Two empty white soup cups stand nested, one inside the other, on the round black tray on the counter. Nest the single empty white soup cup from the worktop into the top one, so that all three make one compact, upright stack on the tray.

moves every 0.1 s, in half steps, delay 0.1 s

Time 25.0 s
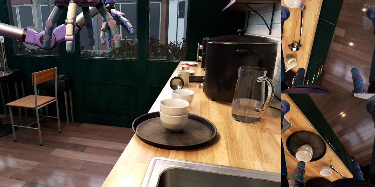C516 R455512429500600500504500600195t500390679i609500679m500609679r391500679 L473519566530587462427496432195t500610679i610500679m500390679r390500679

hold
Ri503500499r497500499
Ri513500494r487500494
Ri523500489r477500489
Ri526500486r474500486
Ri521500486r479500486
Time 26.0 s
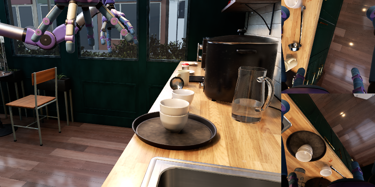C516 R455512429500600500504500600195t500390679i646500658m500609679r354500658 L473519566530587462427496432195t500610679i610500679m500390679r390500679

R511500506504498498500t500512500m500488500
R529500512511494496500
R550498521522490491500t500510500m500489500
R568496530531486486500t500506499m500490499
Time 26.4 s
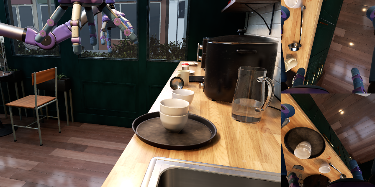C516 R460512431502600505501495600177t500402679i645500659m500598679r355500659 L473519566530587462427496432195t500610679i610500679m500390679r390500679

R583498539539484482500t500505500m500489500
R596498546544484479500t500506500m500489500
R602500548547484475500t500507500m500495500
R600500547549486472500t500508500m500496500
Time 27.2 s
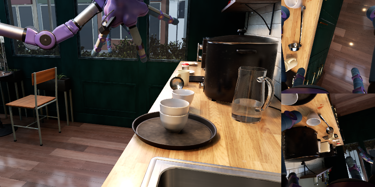C516 R500511452527568568468439573142t500416679i644500659m500577679r356500659 L473519566530587462427496432195t500610679i610500679m500390679r390500679

R565502530539506469500t500503500
R553502526536508472500t500500499
R546502523532510474500i503500497r497500497
R541502519532510474500
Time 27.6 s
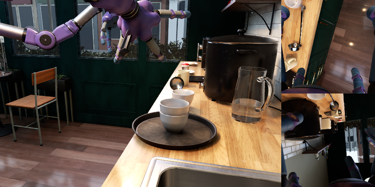C516 R511511457540545580459431559141t500419679i644500660m500580679r356500660 L473519566530587462427496432195t500610679i610500679m500390679r390500679

R537502518530514475500
R532502517528516476500
R525502514527520478500
R521504511527526478500
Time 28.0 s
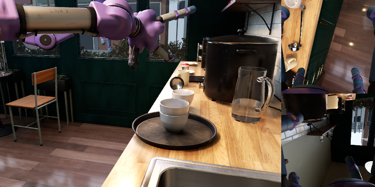C516 R519510461555516582451427547141t500419679i644500660m500580679r356500660 L473519566530587462427496432195t500610679i610500679m500390679r390500679

R520502510526530480500
R517502511523532483500
R514500511521532486500
R510502513516532489500
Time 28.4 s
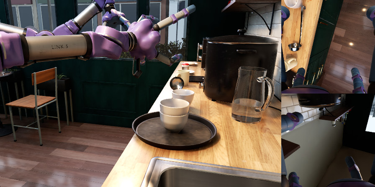C516 R523510463571497570451426546141t500419679i644500660m500580679r356500660 L473519566530587462427496432195t500610679i610500679m500390679r390500679

R509504515511530496500
R512508517507530500500
R517516521504532505500
R519522527499530512500
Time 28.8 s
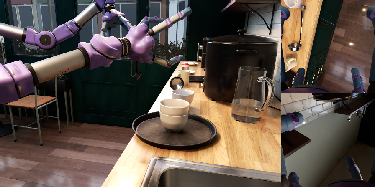C516 R526511465585490552461423550141t500419679i644500660m500580679r356500660 L473519566530587462427496432195t500610679i610500679m500390679r390500679

R521526531493526515500
R525530537488522519500
R528532542484518523500
R529532548479514527500
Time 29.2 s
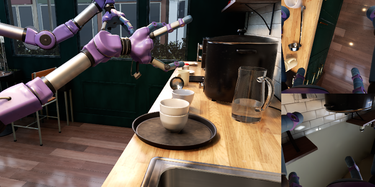C516 R532517472593504536480423561141t500419679i644500660m500580679r356500660 L473519566530587462427496432195t500610679i610500679m500390679r390500679

R529534550475510529500
R531534554473506532500
R532536557472502534500
R530536559468498536500
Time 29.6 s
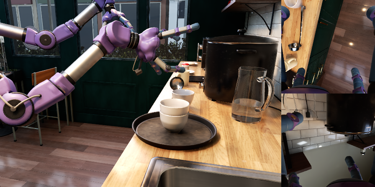C516 R538526483591530527499434575142t500419679i644500660m500580679r356500660 L473519566530587462427496432195t500610679i610500679m500390679r390500679

R528538559464496540500
R523538558461494541500
R521540554461492541500
R516542548461492541500
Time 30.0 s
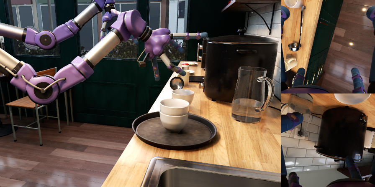C516 R543535495577561519511458590142t500419679i644500660m500580679r356500660 L473519566530587462427496432195t500610679i610500679m500390679r390500679

R511542541462490539500
R506540535465490536500
R503538525470492530500
R501532516476492524500
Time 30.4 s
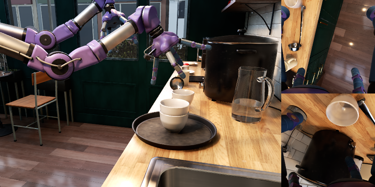C516 R545546504555584502511490599142t500419679i644500660m500580679r356500660 L473519566530587462427496432195t500610679i610500679m500390679r390500679

R498524509484494518500
R499514504490498510500
R499508502
hold
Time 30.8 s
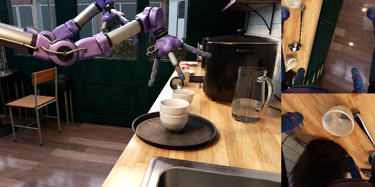C516 R544550505547588496508500600142t500419679i644500660m500580679r356500660 L473519566530587462427496432195t500610679i610500679m500390679r390500679

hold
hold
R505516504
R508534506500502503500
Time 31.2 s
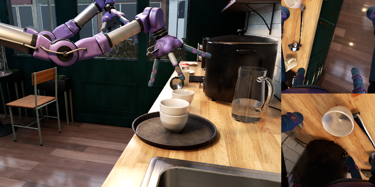C516 R544550505547588496508500600142t500419679i644500660m500580679r356500660 L473519566530587462427496432195t500610679i610500679m500390679r390500679

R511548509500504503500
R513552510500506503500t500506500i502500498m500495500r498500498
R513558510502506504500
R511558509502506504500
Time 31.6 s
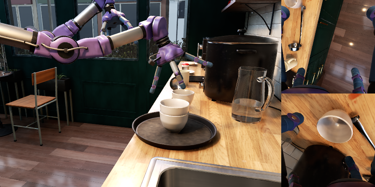C516 R547561507544589495512500599136t500422679i643500660m500578679r357500660 L473519566530587462427496432195t500610679i610500679m500390679r390500679

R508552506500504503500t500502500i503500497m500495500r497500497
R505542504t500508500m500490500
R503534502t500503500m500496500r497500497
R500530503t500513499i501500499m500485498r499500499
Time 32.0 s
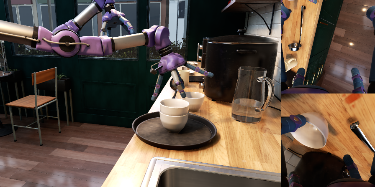C516 R548570507543590493514501599124t500427678i642500661m500570679r358500661 L473519566530587462427496432195t500610679i610500679m500390679r390500679

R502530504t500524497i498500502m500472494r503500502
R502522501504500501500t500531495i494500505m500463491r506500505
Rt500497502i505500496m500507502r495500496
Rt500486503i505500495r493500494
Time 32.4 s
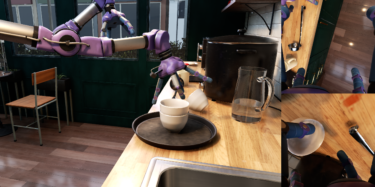C516 R548574508543590493515501599068t500452675i638500664m500541673r364500666 L473519566530587462427496432195t500610679i610500679m500390679r390500679

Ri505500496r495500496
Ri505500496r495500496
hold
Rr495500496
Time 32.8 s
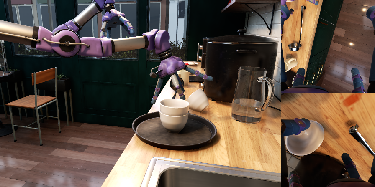C516 R548574508543590494515500599109t500436679i643500660m500564679r358500661 L473519566530587462427496432195t500610679i610500679m500390679r390500679

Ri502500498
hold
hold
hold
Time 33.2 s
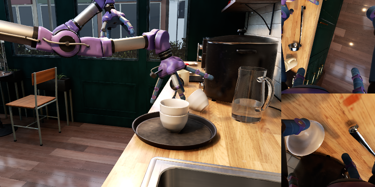C516 R548574508543590494514500599109t500435679i646500658m500564679r354500658 L473519566530587462427496432195t500610679i610500679m500390679r390500679

hold
hold
R496484499507510500500t500488500m500512500
R491468495516520499500t500484500m500516500
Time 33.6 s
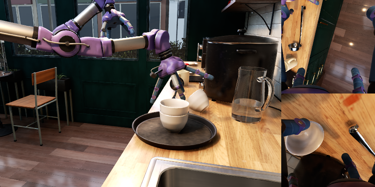C516 R548573508542590494515499599110t500435679i646500657m500565679r354500658 L473519566530587462427496432195t500610679i610500679m500390679r390500679

R490464490522532497500
R494470485528540496500t500494500
R499474482531544499500
R503478477531544499500
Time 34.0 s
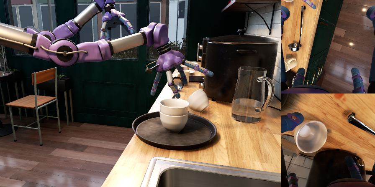C516 R546566506544590500540481590140t500420679i646500657m500580679r354500658 L473519566530587462427496432195t500610679i610500679m500390679r390500679

R507484475531544499500m500501500
R510488475532544497500
R514490473531544496500
R516496472530542498500
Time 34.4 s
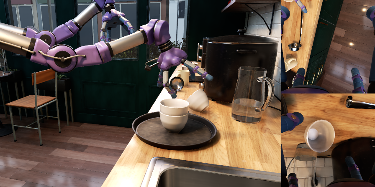C516 R548562501546588506566461565141t500420679i646500657m500580679r354500658 L473519566530587462427496432195t500610679i610500679m500390679r390500679

R519502472530540498500
R519508472527536498500
R512506481517522498500
hold
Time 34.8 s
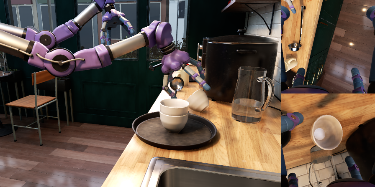C516 R552563495550586510579450535141t500420679i646500657m500580679r354500658 L473519566530587462427496432195t500610679i610500679m500390679r390500679

hold
R509514502499498502500t500505500m500495500
R516528502
R520534503500496503500
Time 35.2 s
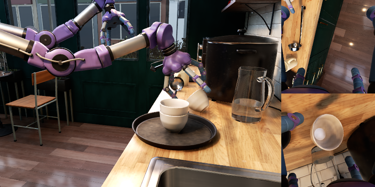C516 R554565495549586511580450534137t500422679i646500657m500578679r354500658 L473519566530587462427496432195t500610679i610500679m500390679r390500679

R521536506m500496500
R522534504t500501500
R518532503m500499500
R515526504500500500500t500506500i498500502m500493500r502500501
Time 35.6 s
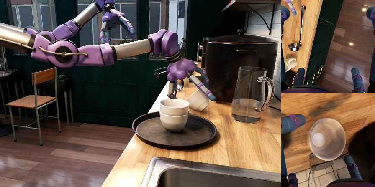C516 R558572496548587512580451535130t500425679i646500657m500574679r354500658 L473519566530587462427496432195t500610679i610500679m500390679r390500679

R510520503t500503500i499500500m500499500r500500499
R506510502t500506500i498500502m500491499r501500501
Rt500499500i501500499m500502500r498500499
hold
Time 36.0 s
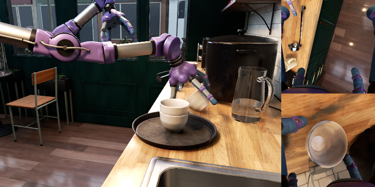C516 R560576496548587512580451535119t500430679i645500658m500568679r355500658 L473519566530587462427496432195t500610679i610500679m500390679r390500679

hold
Rt500506500m500493500
Rt500512500m500488500
Rt500512500m500488500
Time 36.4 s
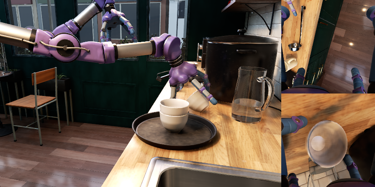C516 R560576496548587512580451535118t500431679i643500661m500568679r354500658 L473519566530587462427496432195t500610679i610500679m500390679r390500679

Rt500512500m500488500
Rt500501500m500498500
Rt500504499i502500498m500493498r502500501
Rt500508498i498500502m500486497r505500505
